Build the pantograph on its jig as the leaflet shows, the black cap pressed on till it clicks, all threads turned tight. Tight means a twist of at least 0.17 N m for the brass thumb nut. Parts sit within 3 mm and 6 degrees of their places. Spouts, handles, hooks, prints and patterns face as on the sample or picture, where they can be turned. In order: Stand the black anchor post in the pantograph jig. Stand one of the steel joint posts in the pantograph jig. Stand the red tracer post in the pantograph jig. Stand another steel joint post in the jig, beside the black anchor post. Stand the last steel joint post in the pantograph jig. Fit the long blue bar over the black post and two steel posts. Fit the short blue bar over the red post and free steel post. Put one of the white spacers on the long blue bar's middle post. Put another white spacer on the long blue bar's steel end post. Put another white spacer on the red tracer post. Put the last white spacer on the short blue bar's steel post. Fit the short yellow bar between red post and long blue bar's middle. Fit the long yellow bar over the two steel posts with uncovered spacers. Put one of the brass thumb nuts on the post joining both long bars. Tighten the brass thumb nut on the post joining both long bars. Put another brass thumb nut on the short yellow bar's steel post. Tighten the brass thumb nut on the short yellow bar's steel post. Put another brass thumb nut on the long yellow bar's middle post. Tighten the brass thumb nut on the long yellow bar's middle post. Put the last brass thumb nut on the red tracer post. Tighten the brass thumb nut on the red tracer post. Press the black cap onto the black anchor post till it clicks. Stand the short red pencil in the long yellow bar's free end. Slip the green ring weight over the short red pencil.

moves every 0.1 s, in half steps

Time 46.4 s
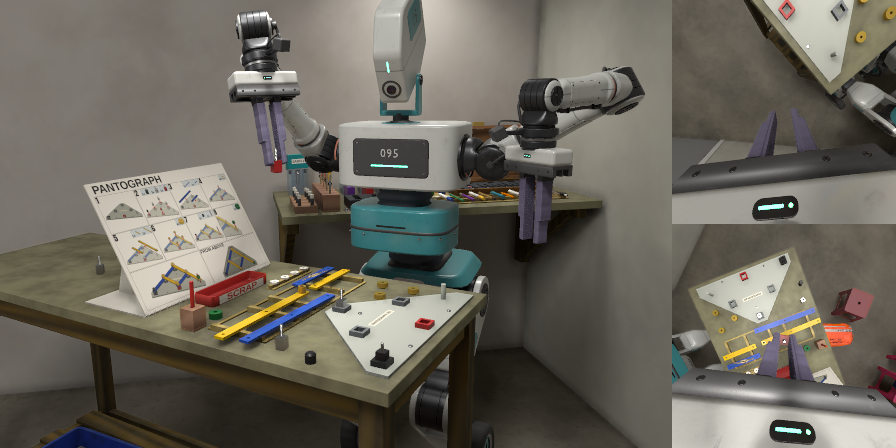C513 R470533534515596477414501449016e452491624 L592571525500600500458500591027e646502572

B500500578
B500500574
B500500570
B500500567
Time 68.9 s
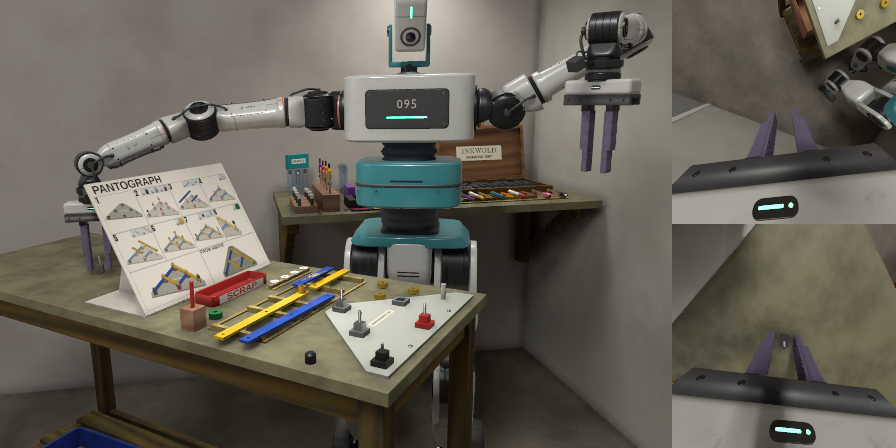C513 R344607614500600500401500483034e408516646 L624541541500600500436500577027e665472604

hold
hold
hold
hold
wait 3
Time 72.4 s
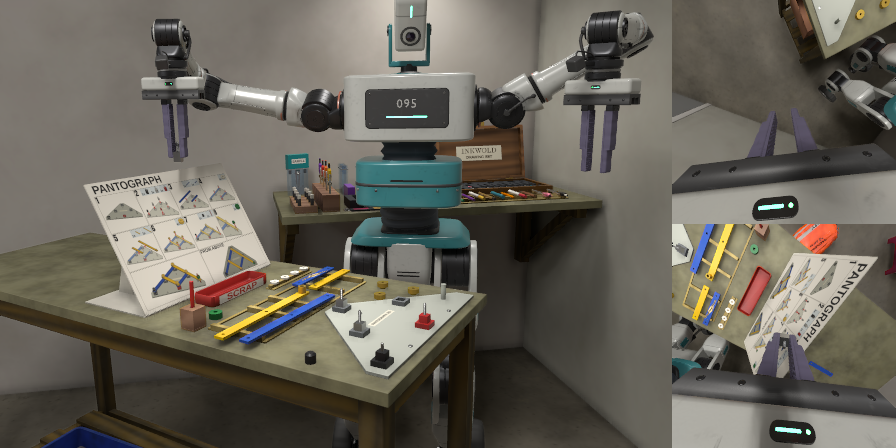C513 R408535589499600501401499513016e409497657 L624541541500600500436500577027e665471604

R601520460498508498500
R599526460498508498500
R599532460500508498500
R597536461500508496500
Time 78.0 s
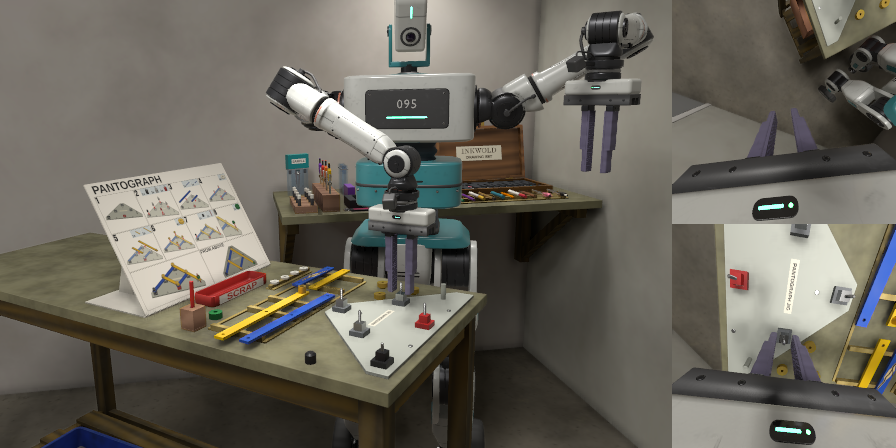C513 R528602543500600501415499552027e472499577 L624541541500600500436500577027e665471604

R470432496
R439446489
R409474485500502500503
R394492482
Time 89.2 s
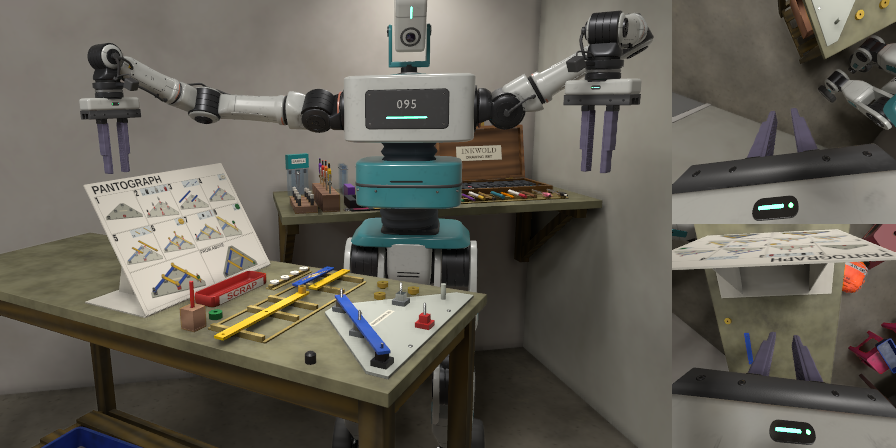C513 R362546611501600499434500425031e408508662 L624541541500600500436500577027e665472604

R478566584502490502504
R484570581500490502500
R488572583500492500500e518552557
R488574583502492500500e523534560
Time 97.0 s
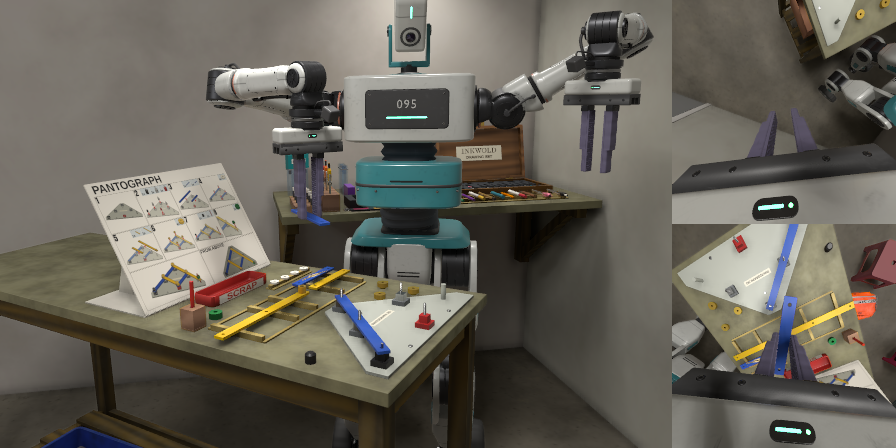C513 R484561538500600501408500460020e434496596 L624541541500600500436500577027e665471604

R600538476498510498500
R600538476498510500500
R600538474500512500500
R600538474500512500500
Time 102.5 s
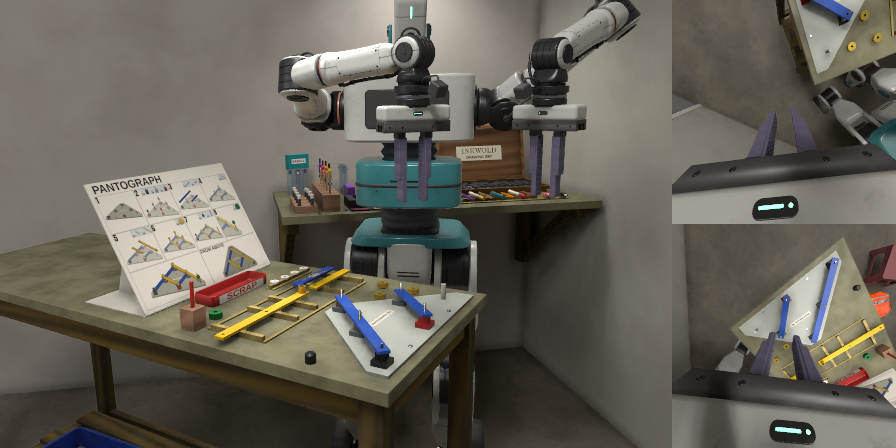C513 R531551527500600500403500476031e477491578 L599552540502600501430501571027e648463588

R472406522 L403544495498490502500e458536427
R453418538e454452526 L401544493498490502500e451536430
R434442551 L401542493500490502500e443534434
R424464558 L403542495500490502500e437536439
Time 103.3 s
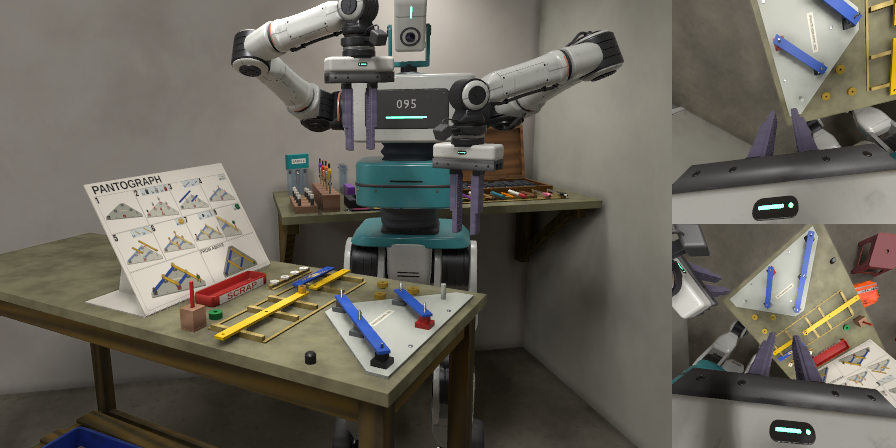C513 R507528547500600500403500476031e449478593 L559570539501600501421500562027e629486560

L500500498
hold
hold
hold
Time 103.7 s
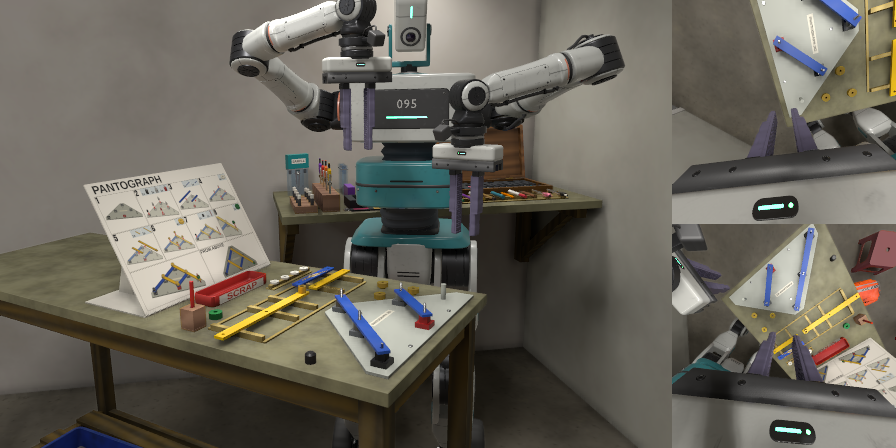C513 R506528547500600500403500476031e449478593 L559570539500600500421500562027e629486560

hold
L502500498500498500500
L508498495
L515496493498498498500
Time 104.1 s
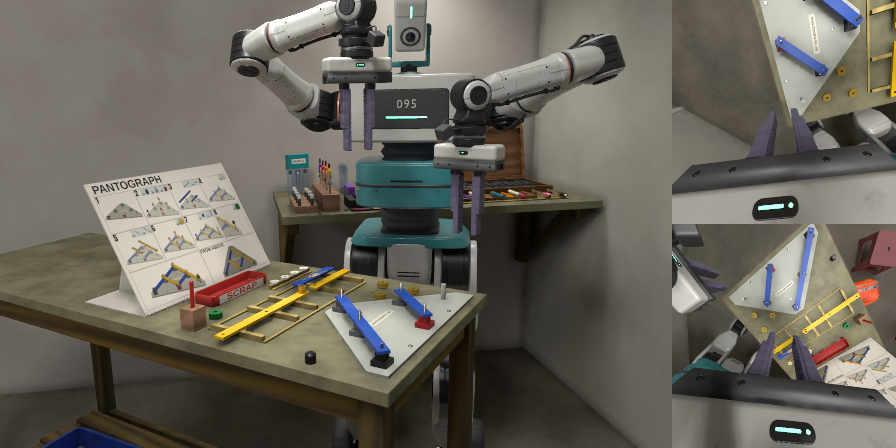C513 R506528547500600500403500476031e449478593 L560570538500600500421500561027e630486561

L523494488496498496500e507484510
L531492486496496494500e507480512
L537488483495496492500e511480513
L545488481493494492500e515478515
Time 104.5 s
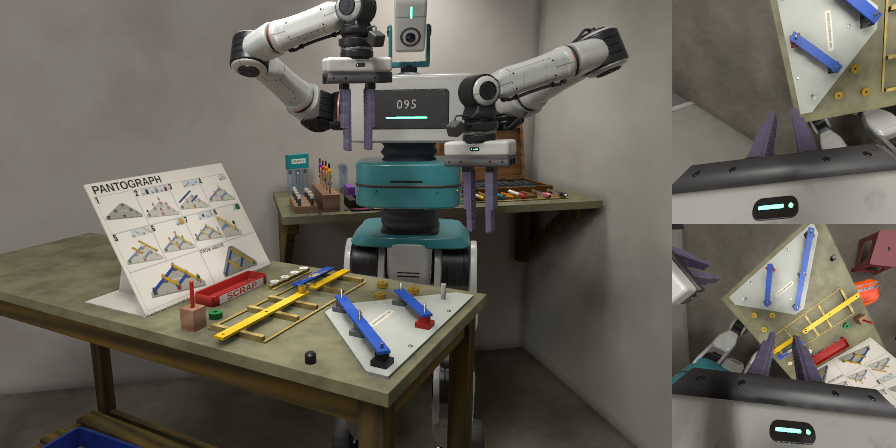C513 R506528547500600500403500476031e449478593 L567568535505600496419506559027e632483563

L552486478493492490500e517474519
L560482475493492490500e520472523
L568478477493492490500e522470528
L575474478491490489500e525468532
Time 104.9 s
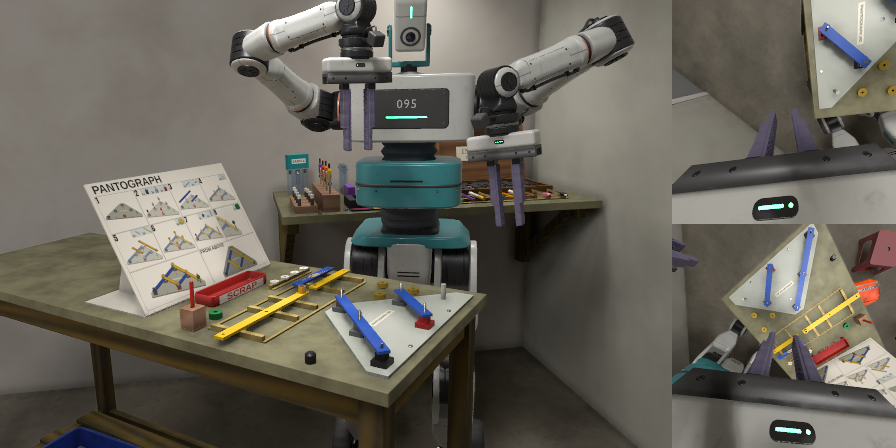C513 R506528547500600501403500476031e449478593 L581564529512599491416515553027e636477568

L581472480491488489500e527472534
L585470482493486488500e529470538
L591470485493486490500e529472542
L594468491493484490500e534472546
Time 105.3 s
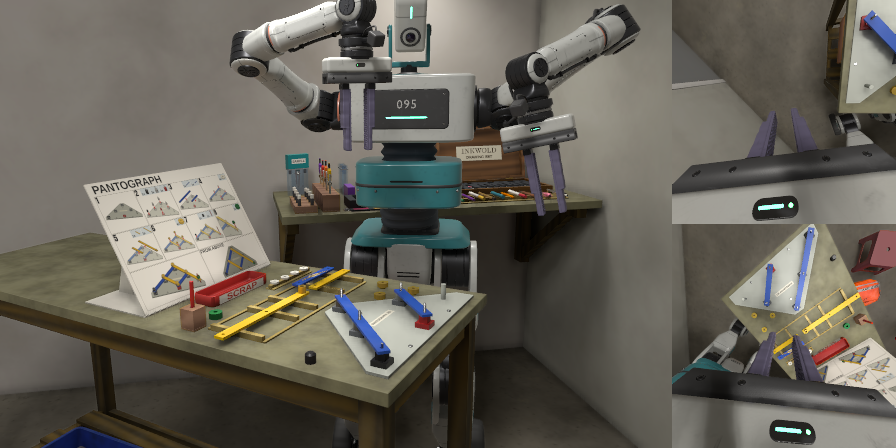C513 R506528547500600500403500476031e449478593 L600557526520597487413523543027e643471576

L598468499493484490500e534476548
L598470503495482492500e534478552
L597474511496482494500e534484556
L596476519498482496500e536488557
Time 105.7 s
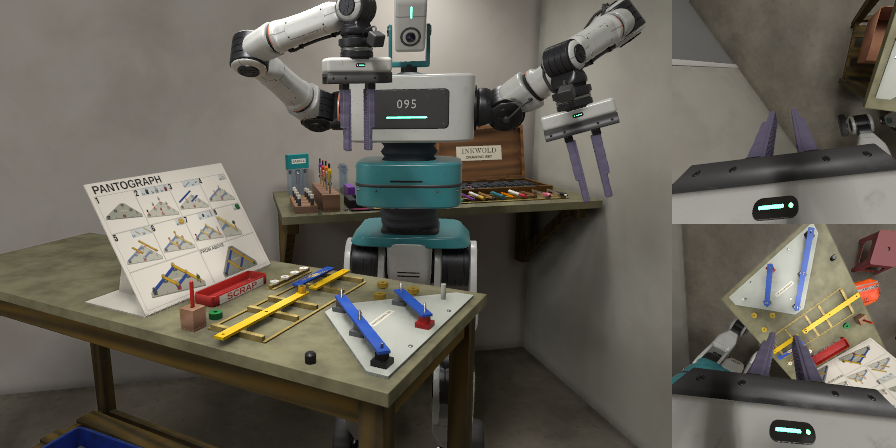C513 R506528547500600501403500476031e449478593 L619552526525596487409528532027e652466588

L594480525498482498500e539494559
R500500500 L588486529498480500500e539500559
L583494536500482502500e537506559
L573502543502484504500e537512559
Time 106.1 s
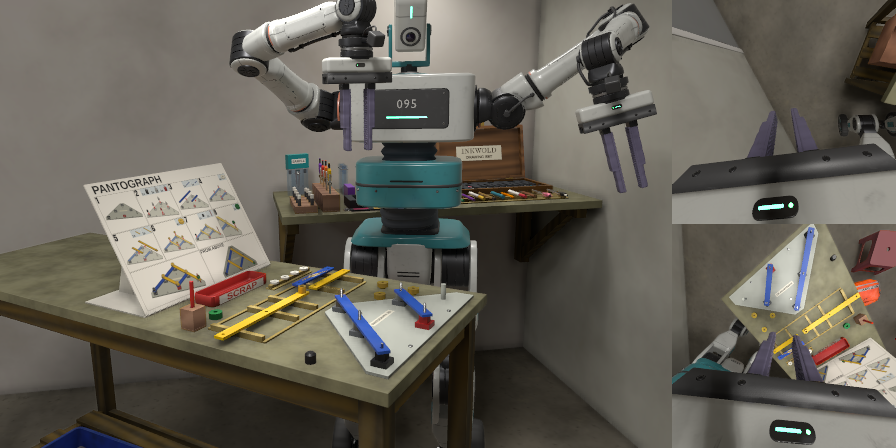C513 R506528547500600501403500476031e449478593 L641549534525596490405527517027e661467602

L564510545503484508500e536518557
L555516544503486510500e534526554
L543524543505488512500e534534550
L531530540505488514500e533540544
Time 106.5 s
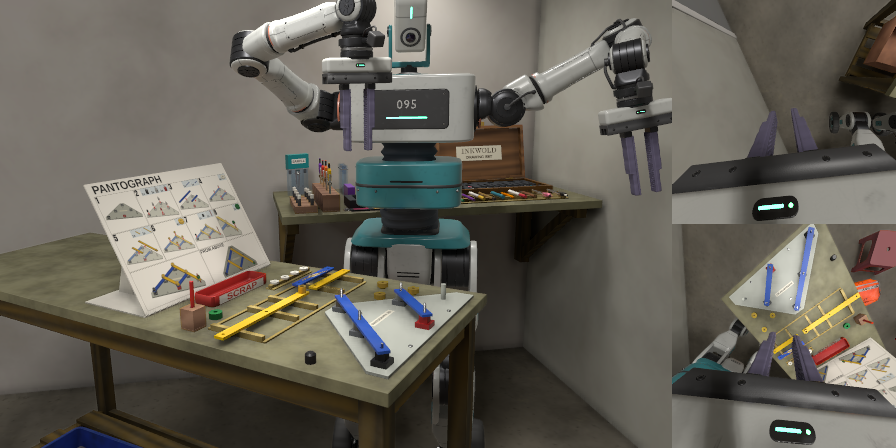C513 R506528547500600501403500476031e449478593 L651552542519598493402519509027e669473614

L519534535503490516500e531546538
L508538529503494518500e528550530
L498542524503496518500e526554524
L487542517503498518500e523558514
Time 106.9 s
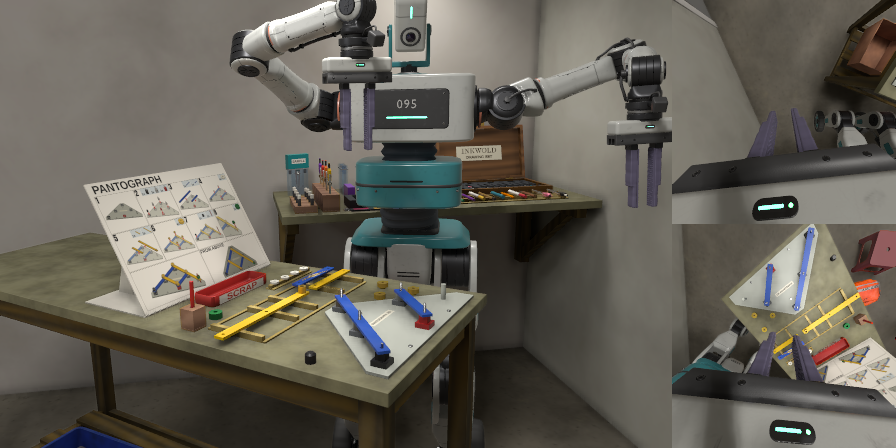C513 R506528547500600500403500476031e449478593 L652562549503600496400503504027e676484622

L475542510503502518500e520562504
L466540505501504518500e516562497
L458538501501508518500e514562495
L454534498503510516500e509556483
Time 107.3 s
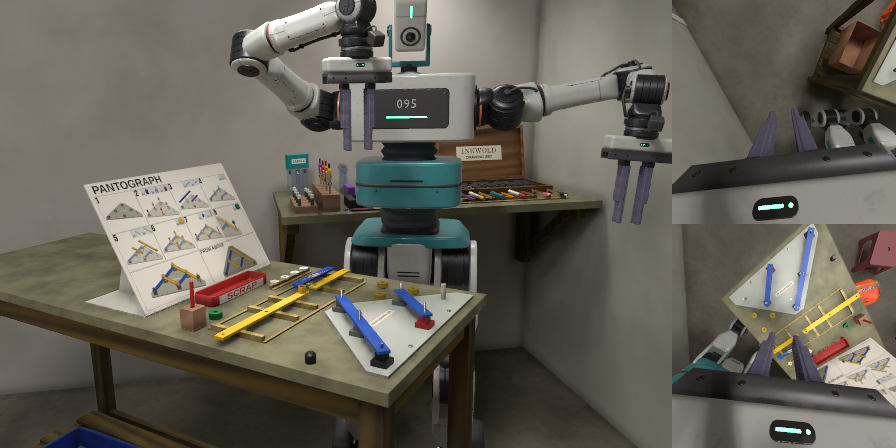C513 R506528547500600500403500476031e449478593 L644570550489599498401489508027e679497622

L449528494503512514500e504550476
L445524492501514512500e502546472
L443520490501518510500e499540466
L445516488501518508500e495528462
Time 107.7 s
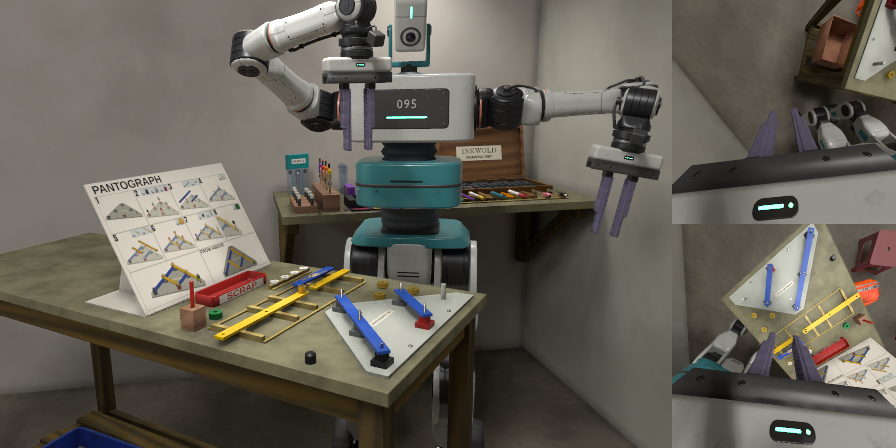C513 R506528547500600500403500476031e449478593 L632575548481598501404481520027e680507616

L447512488500518504500e493524460
L449506488498520502500e491520461
L453502488498520502500e489516461
Re498498502 L457500487498518500500e489506461
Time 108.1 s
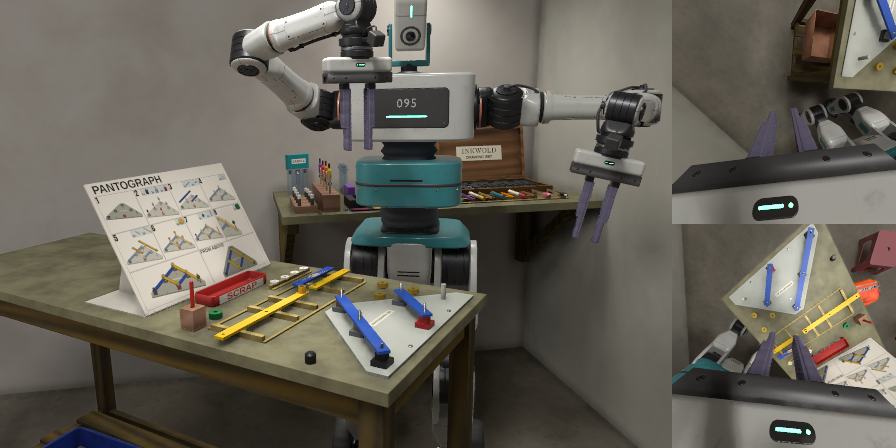C513 R506528547500600500403500476031e449477593 L622577546480598504408480533027e678512607

L463500487498518498500e489500461
Re500498502 L465494487498520496500e485494459
Re500500502 L471492488498518494500e485490463
L477492490497516492500e486490469
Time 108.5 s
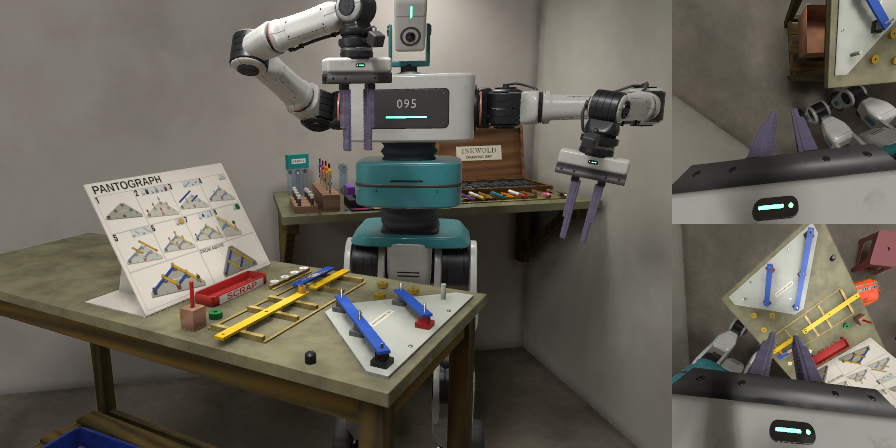C513 R506528547500600500403500476031e449477593 L615576543484599504413484546027e675511599

Re500498502 L481492491497514492500e488484473
L485492491497512492500e488482477
L489490489495512492500e486482477
L493490490495512492500e486482479
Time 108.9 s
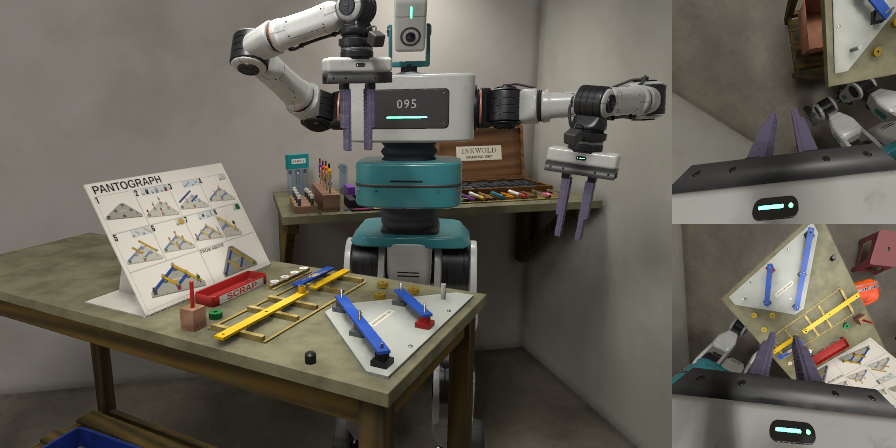C513 R506528547500600500403500476031e449477593 L612574541490599503417490555027e672508593

L495490492497510492500e491482485
Re498508498 L497490492497508492500e491482487
L499492492497506492500e491486487
L500492494498506494500e491486489
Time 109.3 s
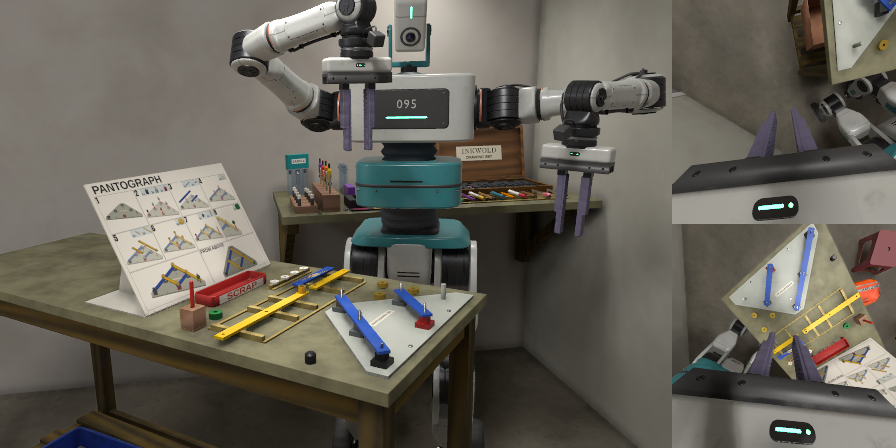C513 R506528547500600500403500476031e449478593 L612572539496600502420496560027e670504589

L502494496498504494500e493486492
L502494496498504496500
L500496496498504496500
L500496498
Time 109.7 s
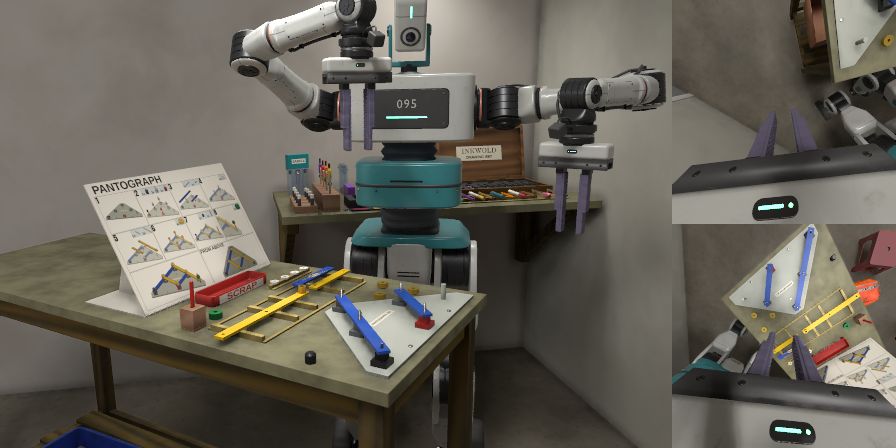C513 R506528547500600500403500476031e449478593 L612570539500600500422500562027e669502588

hold
hold
R488490499 L484502499500500500503
R470482500 L462504499e480486473
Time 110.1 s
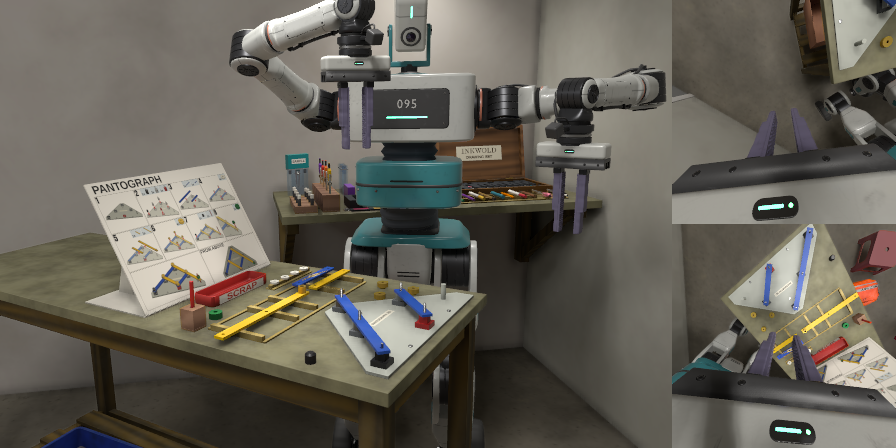C513 R505527547500600500403500476031e449477593 L609571538500600500422500562027e668502587

R442484498 L434506499500498500500e462478455
R418492498e453498536 L412510499500496500500
R408500499e449494544 L400512498
R412504499 L394512498500498500500
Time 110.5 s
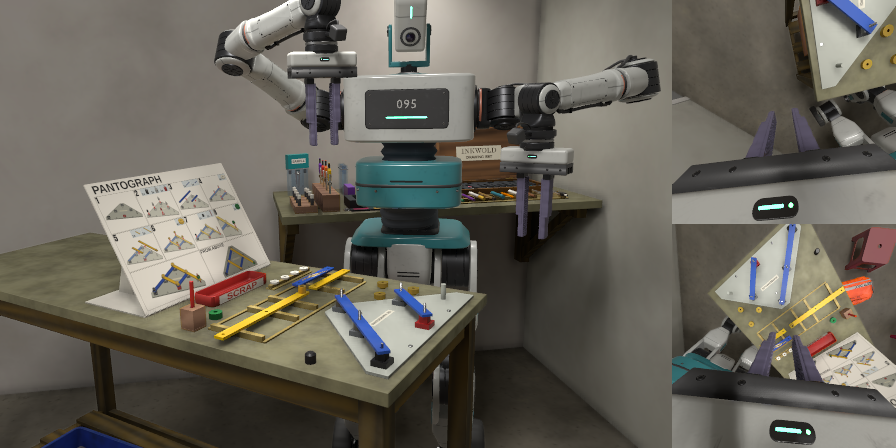C513 R487525547500600500403500476031e440477600 L590573538501600500420500560030e658497575

R436512499 L392512498500498500500
R460518499 L392512498500496502500
R482514499 L392512498
R496506500498500500500 L392514498500498502500e406494453
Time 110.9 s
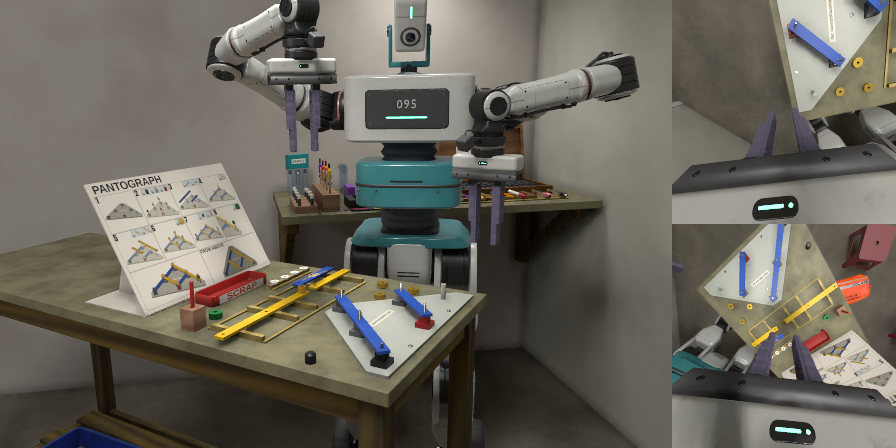C513 R480528547500600500403500476031e434479603 L566575538500600500419500559030e639495562

L394520498500498500500
L398528498
L412542499498498502500
L430556497
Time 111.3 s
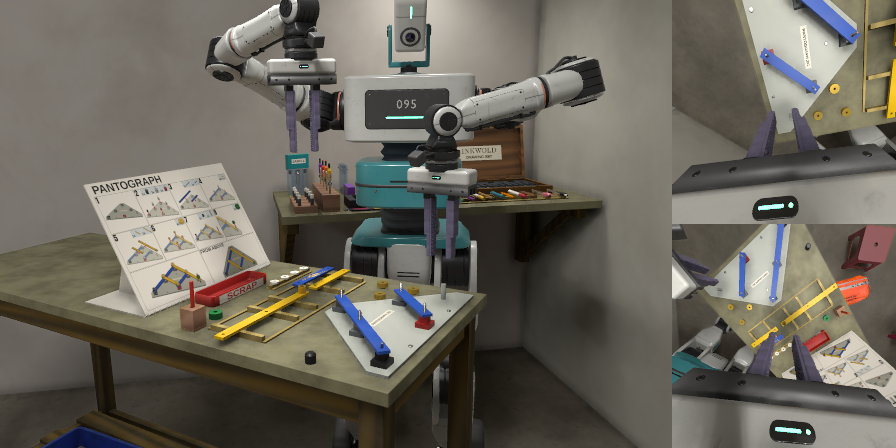C513 R480528547500600500403500476031e434480604 L545583538501600501418500557030e618497554

L458554497500498502500
L482542499
L496524500
hold
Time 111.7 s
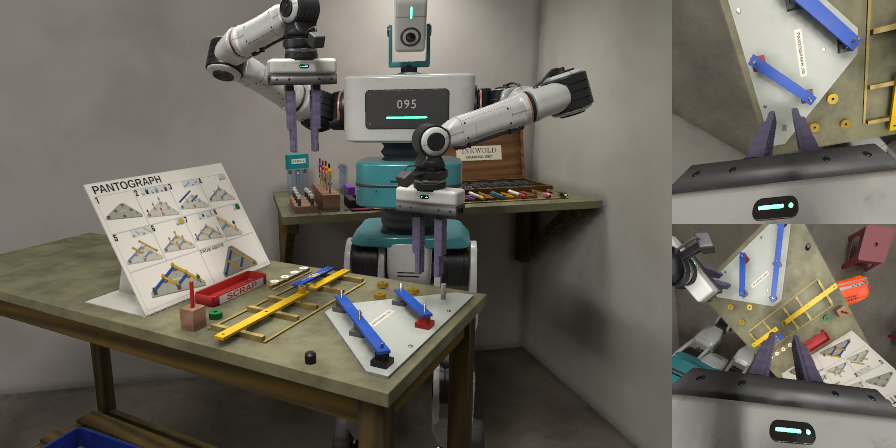C513 R480528547500600500403500476031e434480604 L541591538500600501418500557030e611503553

L500500500498500500500
hold
hold
hold
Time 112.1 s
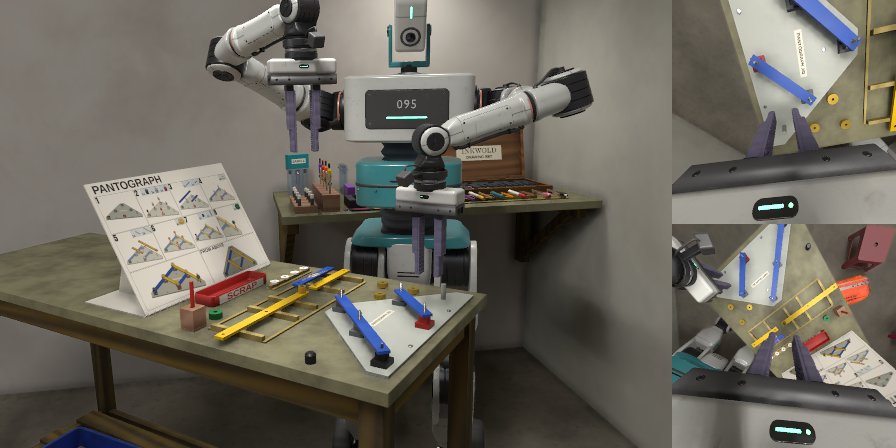C513 R480528547500600500403500476031e434480604 L541591538500600500418500557030e612502553

B500500494
B500500484
B500500473
B500500463
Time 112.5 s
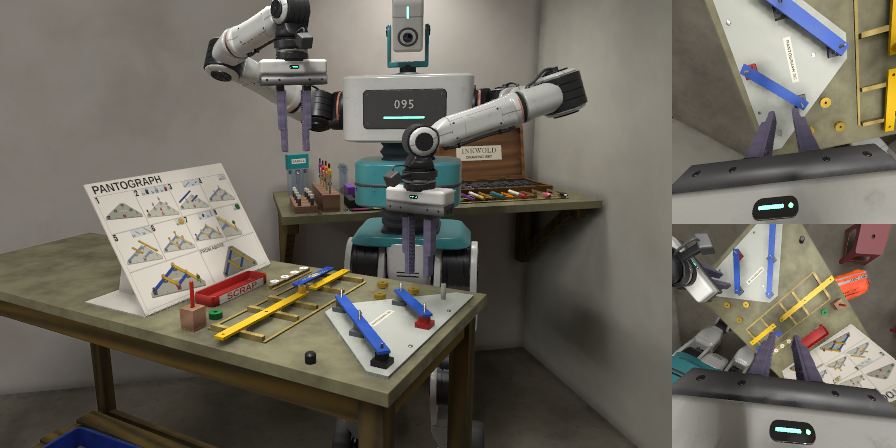C513 R474528551500600500402500482031e432480609 L534591538500600500421500561030e607502550

B500500453
R498498502 L498500500 B500500443
B500500436
R498500502 B500500430
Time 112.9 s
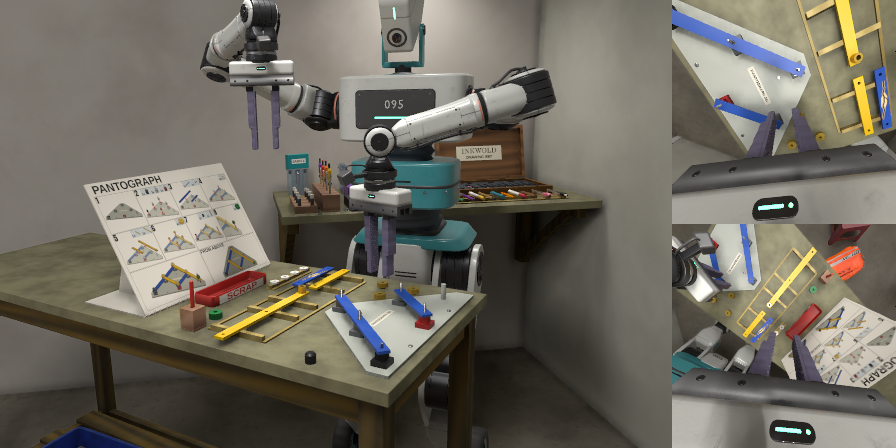C513 R456528566500600500400500500031e426480629 L514591542500600500433500575030e589502541

B500500426
B500500423
B500500422
B500500422
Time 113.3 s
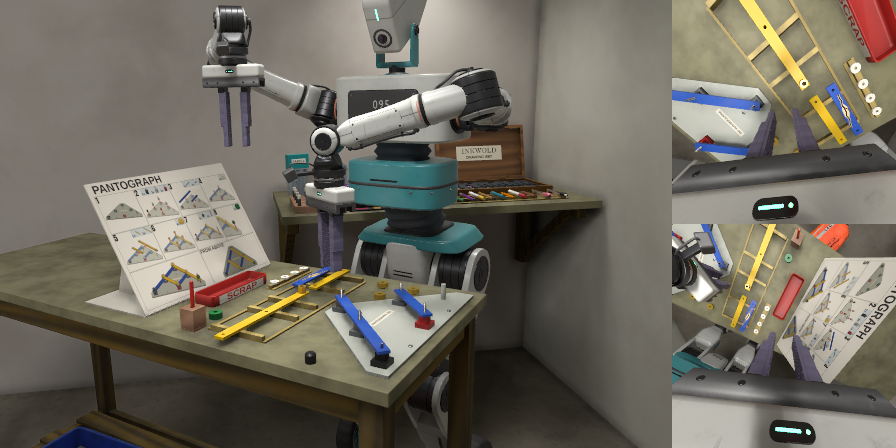C513 R440528586500600499402500520031e423480657 L492591551500600500450500587030e562502535

B500500425
B500500428
B500500433
B500500440
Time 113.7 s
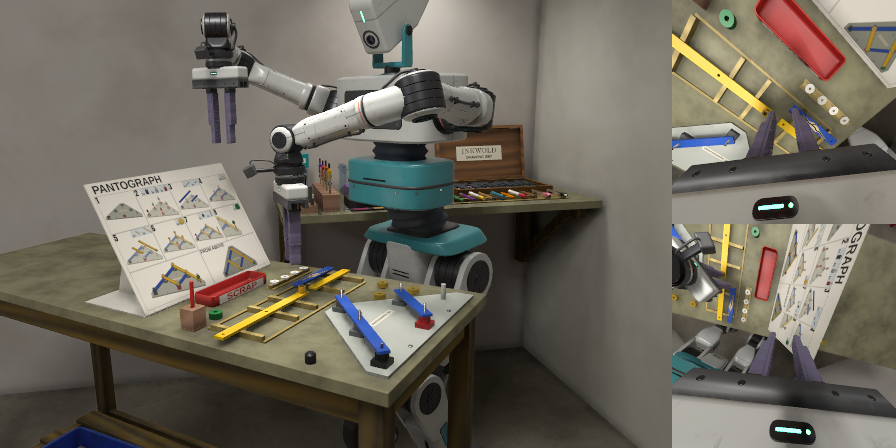C513 R427528614500600499410500543031e427480685 L469591568501600500472500596030e535502534

B500500449
B500500458
R500500498 B500500468
B500500478
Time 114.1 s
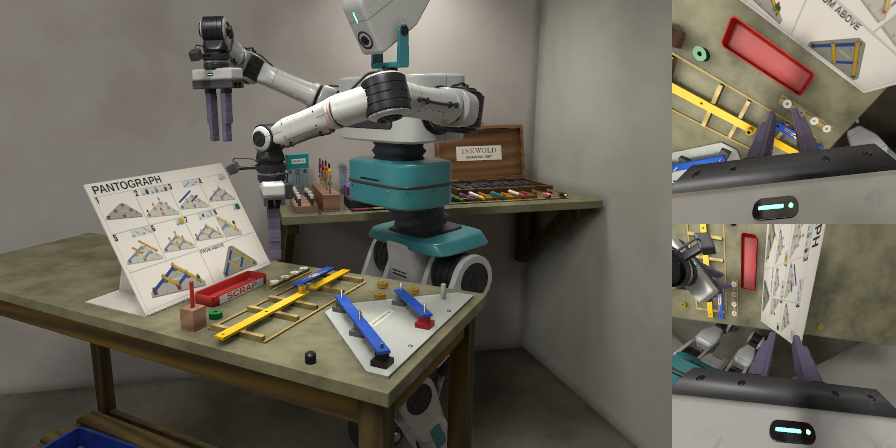C513 R423528627500600499415500553031e433480700 L460591577500600500483500599030e519502537

R502500498 L500500498 B500500490
R502500498 L502500498
hold
hold
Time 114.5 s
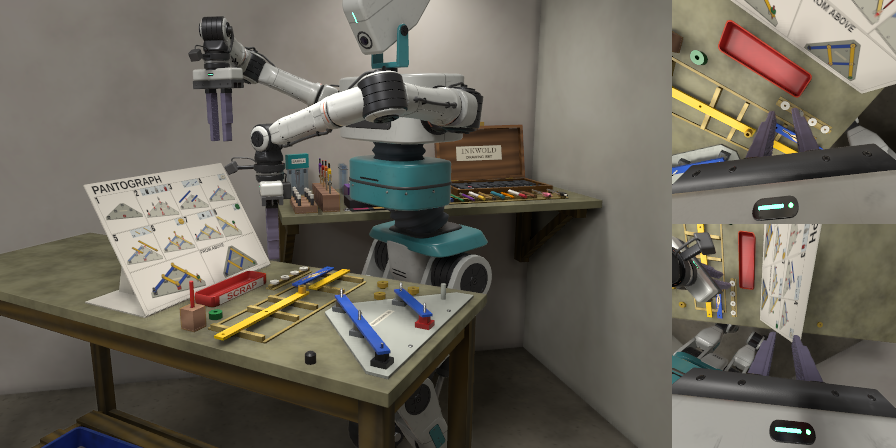C513 R423528629500600500416500554031e433480702 L459591578500600500485500599030e518502537

hold
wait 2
L500518502
L498534504500502500500
L498542504
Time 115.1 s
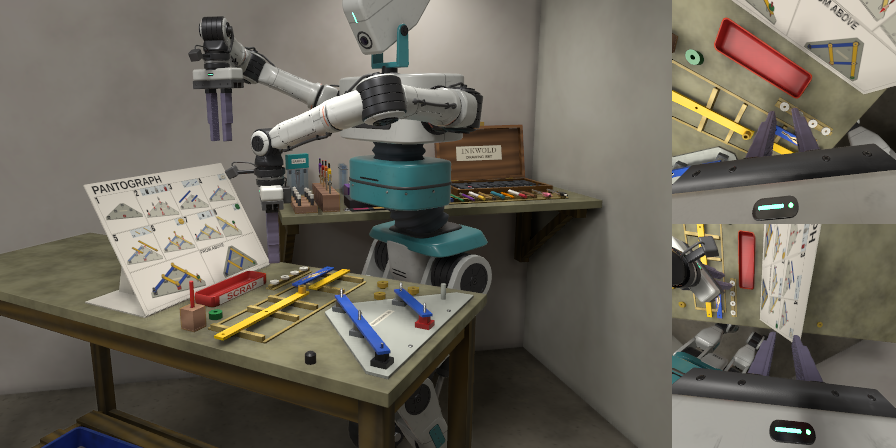C513 R423528629500600500416500554031e433480702 L459594579500600500486500599030e517504537

L498540502
L500524500
L500508500
hold
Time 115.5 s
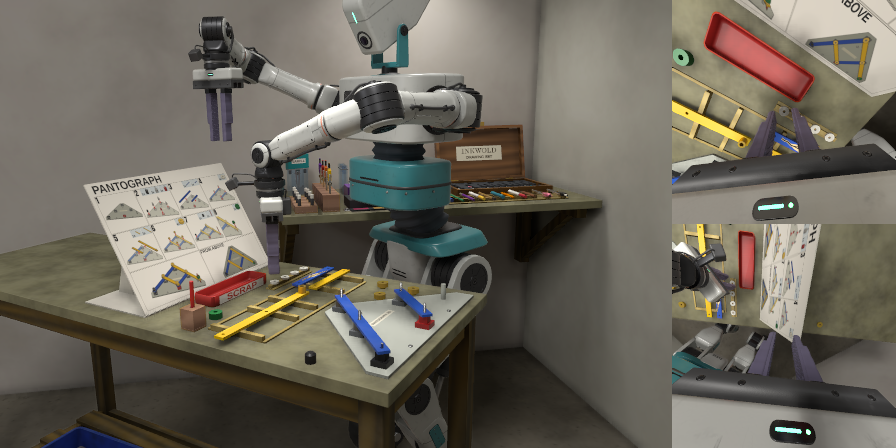C513 R423528629500600500416500554031e433480702 L458600579500600500486500599030e516507538

hold
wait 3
L500512500
L500526500
L500532500
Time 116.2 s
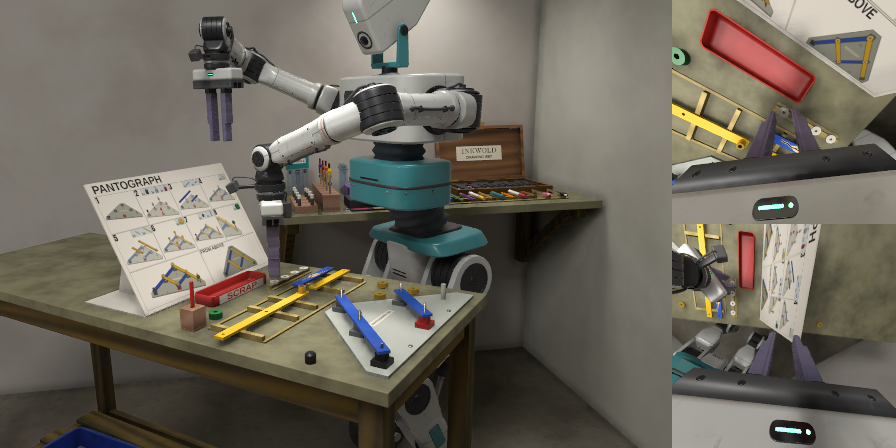C513 R423528629500600500416500554031e433480702 L458603579500600500486500599030e516509538

L500530500
L500518500
hold
hold
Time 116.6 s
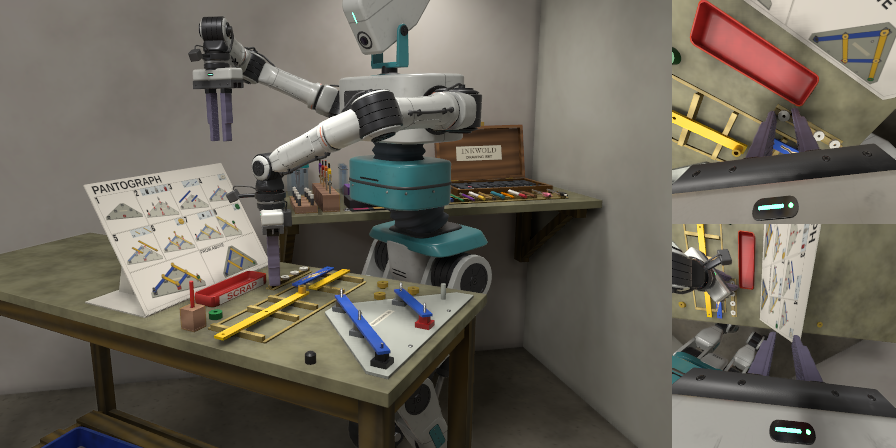C513 R423528629500600500416500554031e433480702 L458607579500600500486500599030e515511539

L500500500500500502470
hold
hold
hold
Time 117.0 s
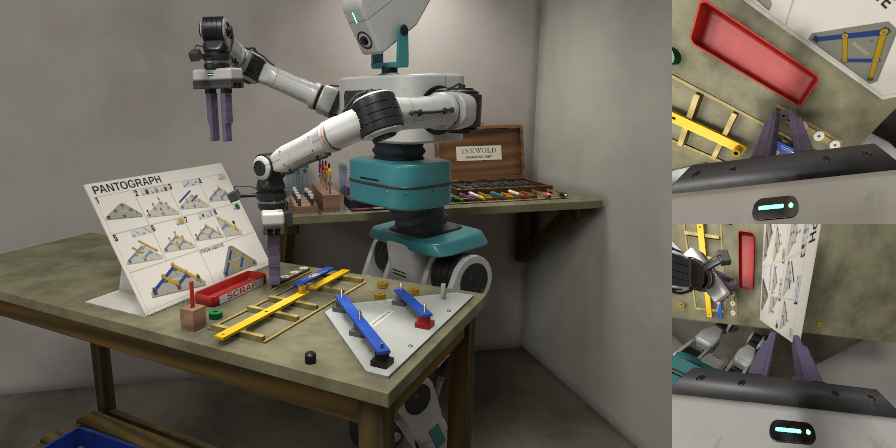C513 R423528629500600500416500554031e433480702 L459607579499600500486500599020e516511538

hold
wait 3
L500482500
L502460498
L511438485
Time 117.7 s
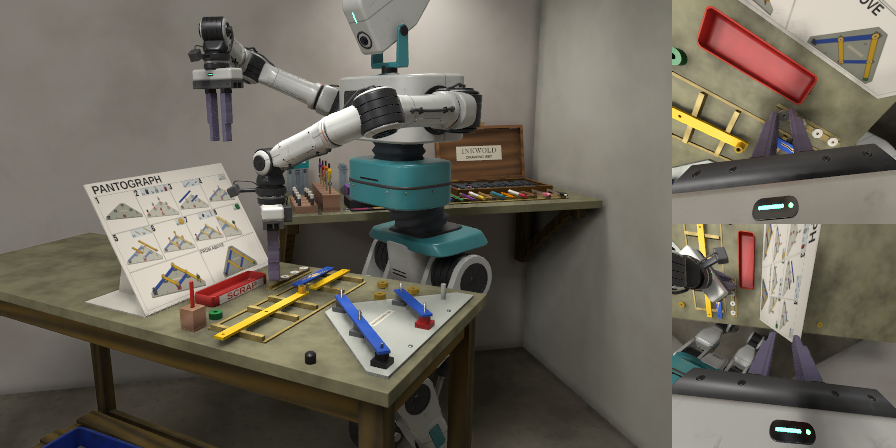C513 R423528629500600500416500554031e433480702 L458604579499600500486500599020e516509537

L522426468500498498500
L536436441
L550458420502496498500
L557478409e583486454
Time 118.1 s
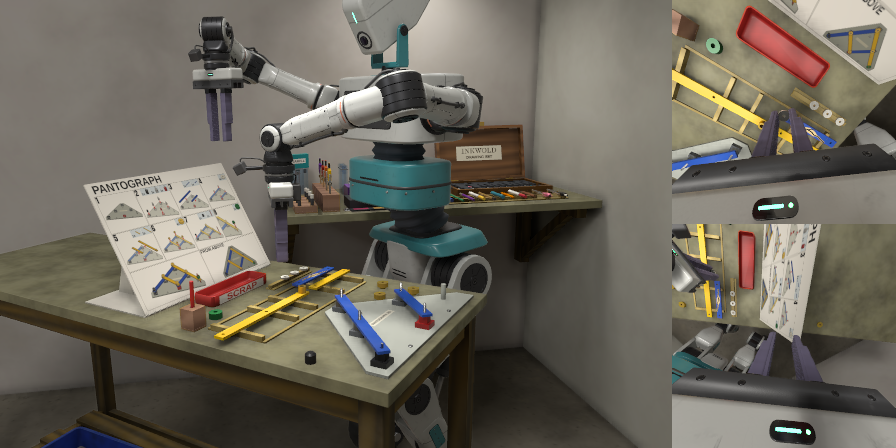C513 R423528629500600499416500554031e433480702 L464590569499600500485500599020e528502529

L559492407500496498500e585488459
L559500407
L557500407498496500500
L559500407
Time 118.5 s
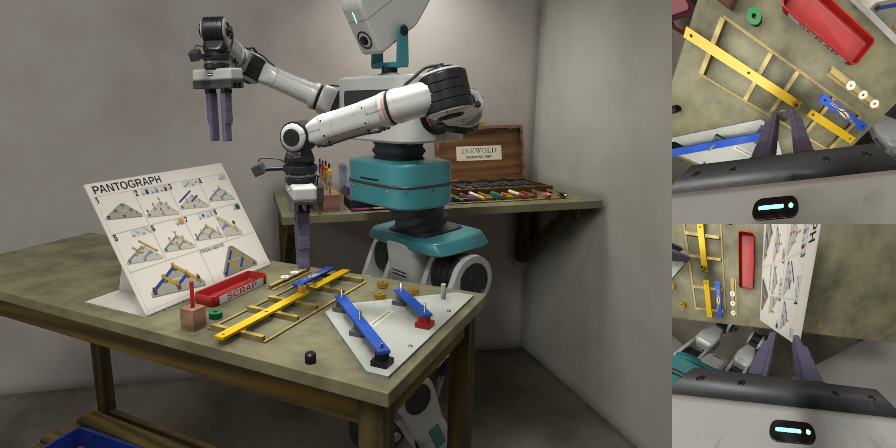C513 R423528629500600499416500554031e433480702 L477588549500600500482499598020e547501521

L559500405500496498500
L557500405500496498500
L557500405e570506493
L559502405498496500500e566504497
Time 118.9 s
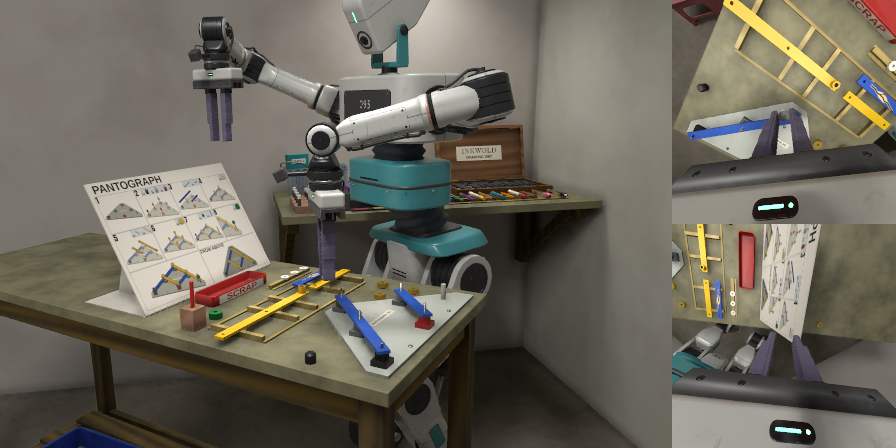C513 R423528629500600499416500554031e433479702 L491588526500600501479499598020e564503518

L557504407e556506500
L554510416
L547516426500498498500
L530526452
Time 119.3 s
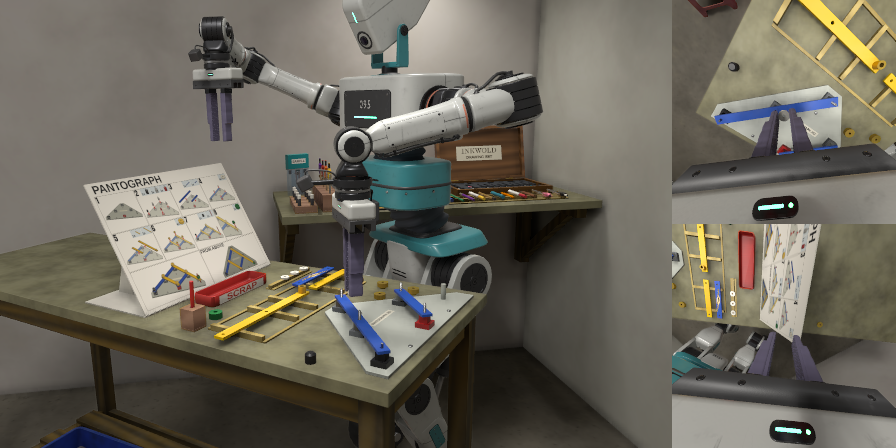C513 R423528629500600500416500554031e433480702 L502590509500600501477499597020e575505518

L512530479498498500500
L502520496
hold
hold
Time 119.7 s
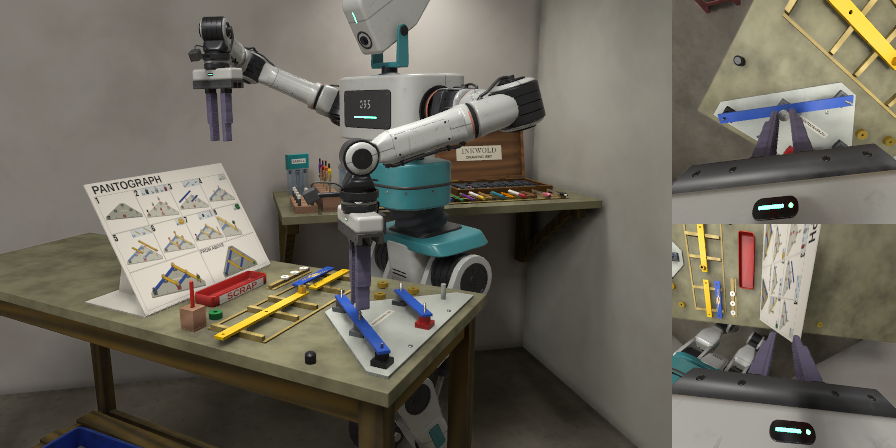C513 R423528629500600500416500554031e433480702 L505595504500600500476500597020e576507518

L500500500
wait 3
L500502500
L498506500
L498510500
L498510500
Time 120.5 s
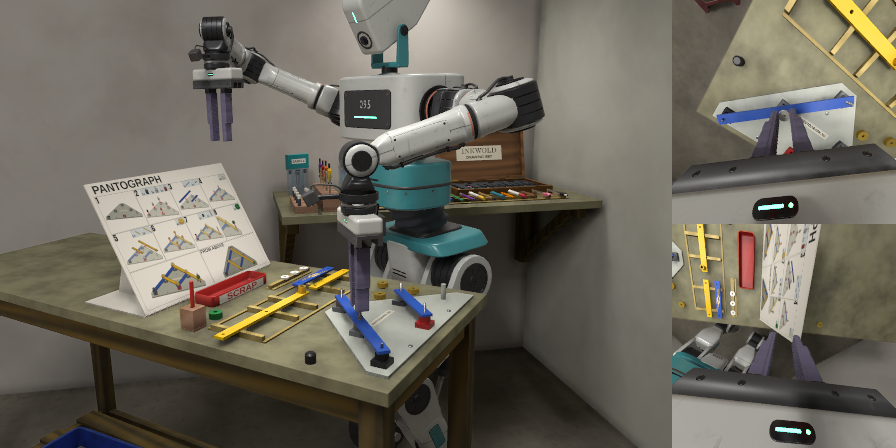C513 R423528629500600500416500554031e433480702 L504595504500600500476500597020e575507518

L500510500
L500510500
L500510500
L500510500
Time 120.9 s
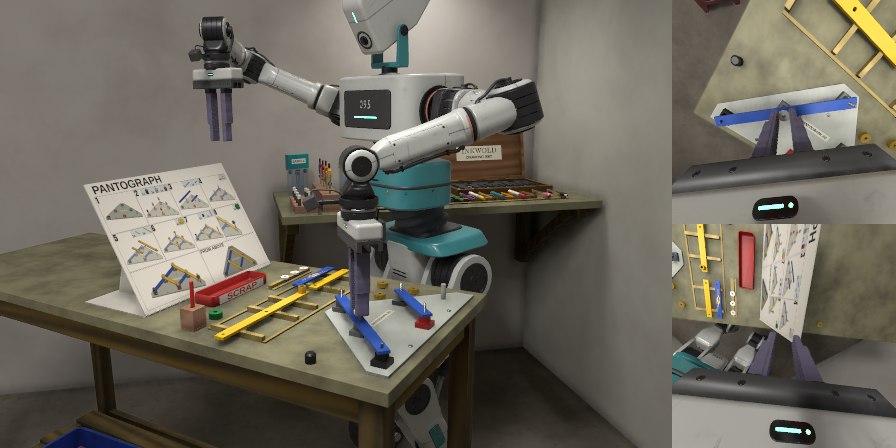C513 R423528629500600500416500554031e433480702 L504598504500600500476500597020e575508518

L500510500
L500510500
L500510500
L500510500
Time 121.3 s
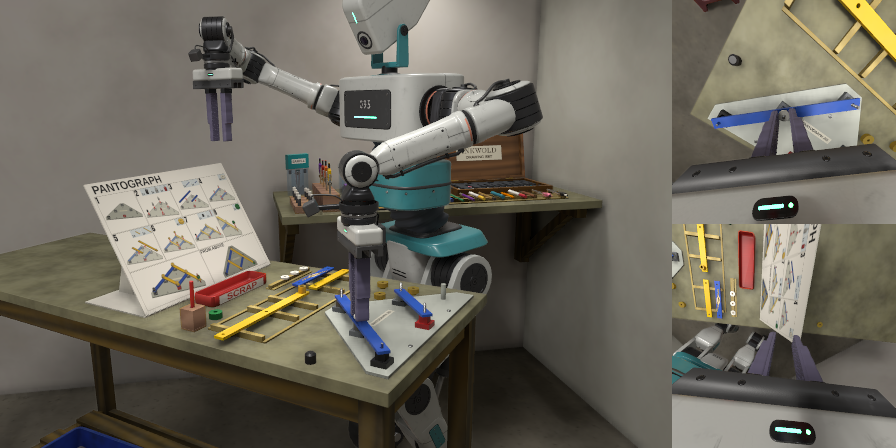C513 R423528629500600500416500554031e433480702 L504600504500600500476500597020e574508518

hold
L500502500
hold
hold
L500502500500500500511
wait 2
